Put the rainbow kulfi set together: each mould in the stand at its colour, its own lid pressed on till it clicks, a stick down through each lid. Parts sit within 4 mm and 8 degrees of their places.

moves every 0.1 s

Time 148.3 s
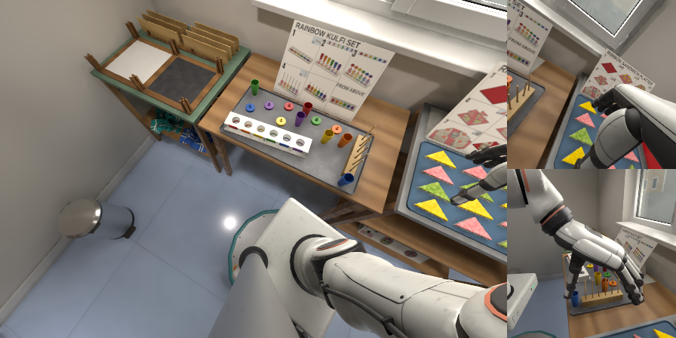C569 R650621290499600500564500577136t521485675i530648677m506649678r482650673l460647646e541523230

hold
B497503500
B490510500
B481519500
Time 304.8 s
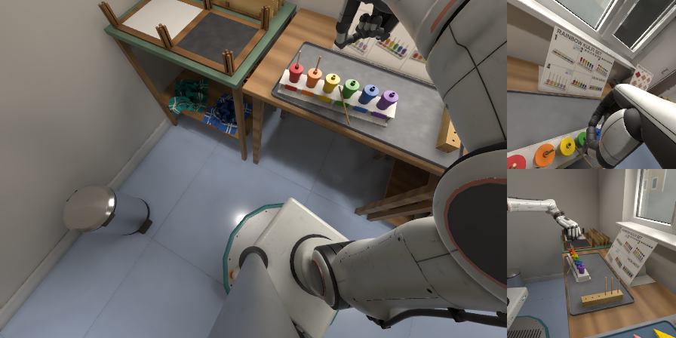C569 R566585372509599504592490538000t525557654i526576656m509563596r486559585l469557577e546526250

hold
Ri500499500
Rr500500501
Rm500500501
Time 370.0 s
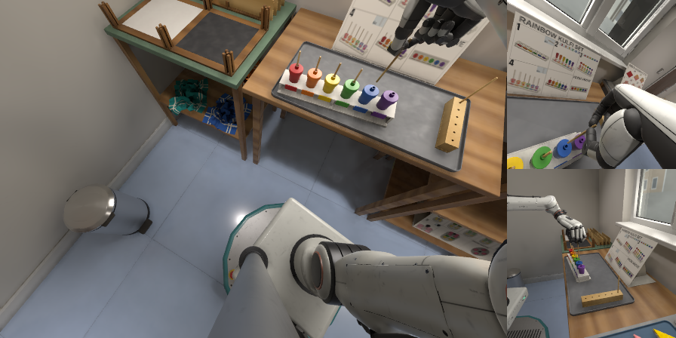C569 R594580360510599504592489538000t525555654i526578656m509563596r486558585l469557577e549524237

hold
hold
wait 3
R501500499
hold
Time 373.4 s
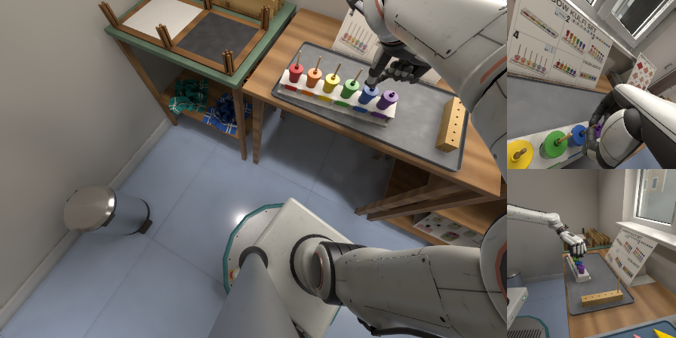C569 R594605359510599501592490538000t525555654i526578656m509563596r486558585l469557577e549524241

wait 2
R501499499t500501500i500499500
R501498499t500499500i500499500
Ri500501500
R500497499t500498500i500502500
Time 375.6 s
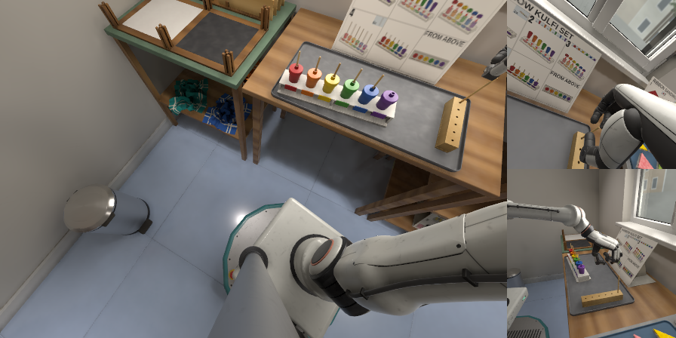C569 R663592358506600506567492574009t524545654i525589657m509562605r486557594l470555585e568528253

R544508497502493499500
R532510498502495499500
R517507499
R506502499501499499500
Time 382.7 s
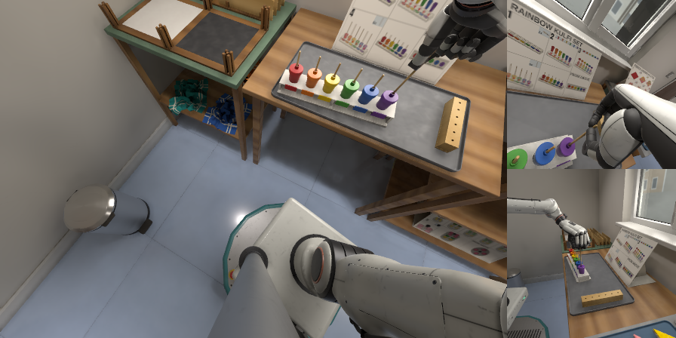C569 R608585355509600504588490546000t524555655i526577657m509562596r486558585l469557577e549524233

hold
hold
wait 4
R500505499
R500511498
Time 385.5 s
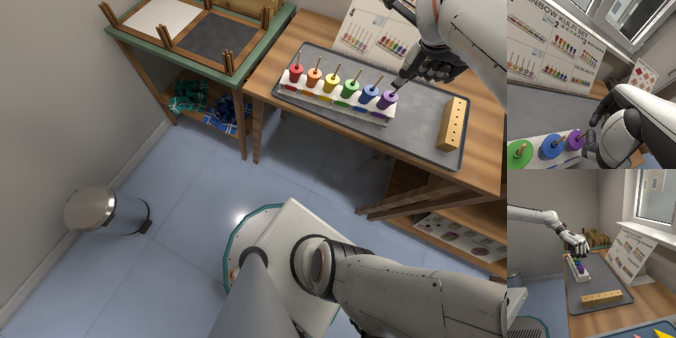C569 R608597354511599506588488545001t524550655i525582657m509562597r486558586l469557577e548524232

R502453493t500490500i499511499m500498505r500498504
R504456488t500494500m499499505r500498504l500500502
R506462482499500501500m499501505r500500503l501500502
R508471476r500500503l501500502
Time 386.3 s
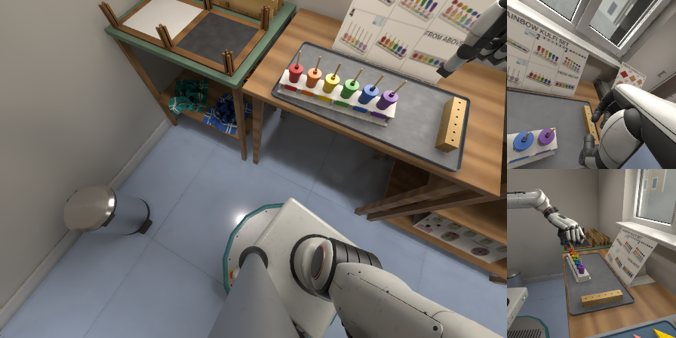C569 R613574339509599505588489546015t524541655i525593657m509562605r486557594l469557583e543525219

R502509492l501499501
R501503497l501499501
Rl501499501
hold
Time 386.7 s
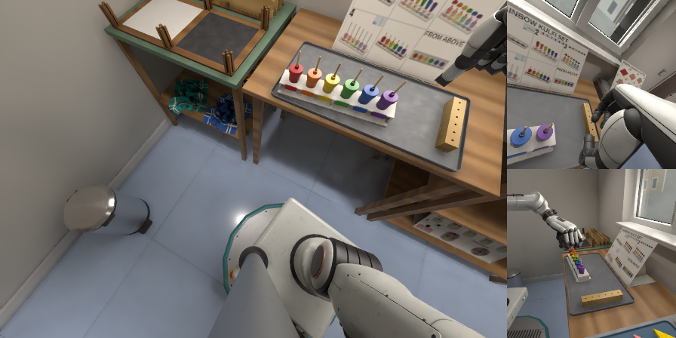C569 R614577336509599505588490546015t524541655i525593657m509562605r486557594l470556584e542525217

hold
hold
R500499500500500501500
hold
hold
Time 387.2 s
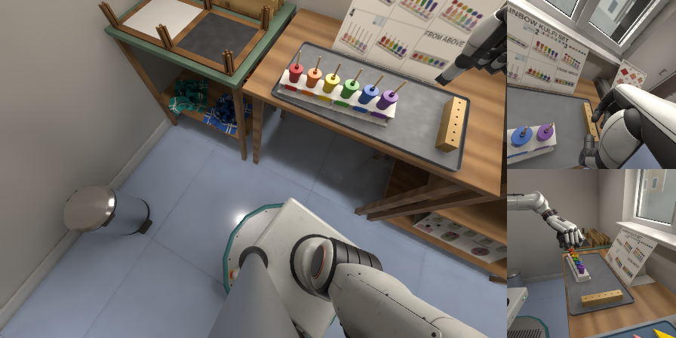C569 R614577336508600505588490546015t524541655i525593657m509562605r486557594l470555584e542525218

hold
hold
hold
hold
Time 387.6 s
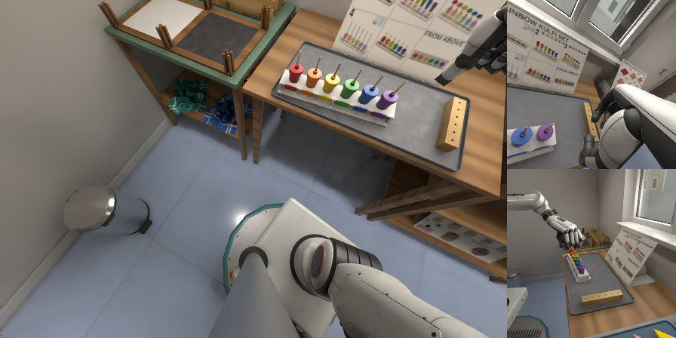C569 R614577336508600505588490546015t524541655i525593657m509562605r486557594l470555584e542525218

hold
hold
hold
hold
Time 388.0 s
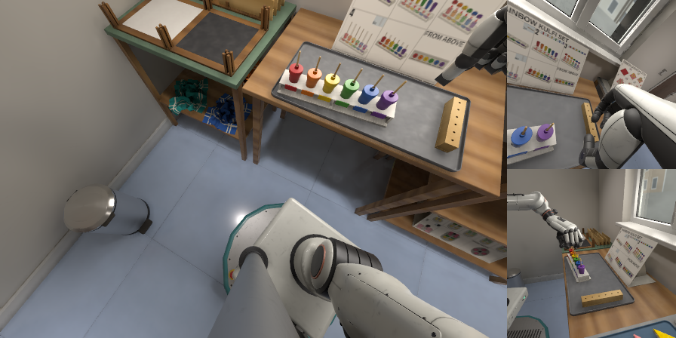C569 R614577336508600505588490546015t524541655i525593657m509562605r486557594l470555584e542525218

done
